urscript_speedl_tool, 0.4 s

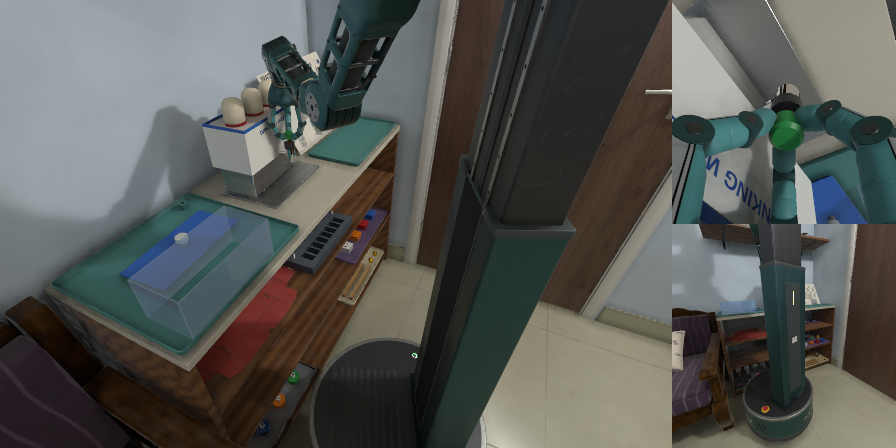R -147 411 974, -1 100 2, 7 2 -100, 17, tips 0 -15 150, 15 9 151, -15 8 150. Base. Camera 1362, -1 61 79, 100 2 0

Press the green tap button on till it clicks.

speedl(in_tool([-0.001, -0.001, -0.018, 0.00, 0.00, 0.00]), a=5)
rq_move(188)
set_thumb([0.000, 0.000, 0.000])
set_index([0.001, 0.001, 0.004])
set_middle([0.000, 0.000, 0.000])
set_base([0.000, 0.000, 0.000])
